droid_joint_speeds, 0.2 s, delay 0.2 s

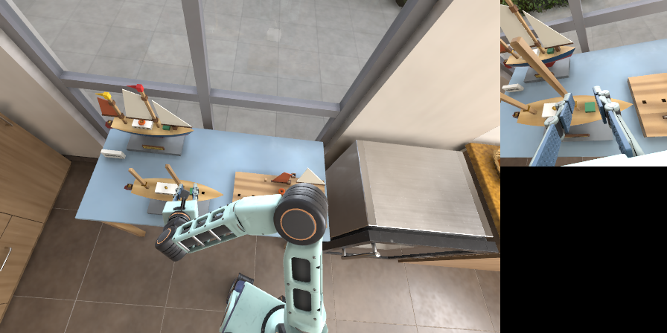R joints -29 46 64 124 70 -70 127, 273 499 263, 64 39 -66, 52 -85 0, 39. Torso joints 441. Base. Camera 102 232 1076, 41 12 -91, 45 -89 8

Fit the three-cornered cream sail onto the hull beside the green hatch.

[1.02, -0.02, -0.01, 0.32, -0.86, 0.85, -0.35, 0.72, -0.006, 0.000, 0.000, 0.00]
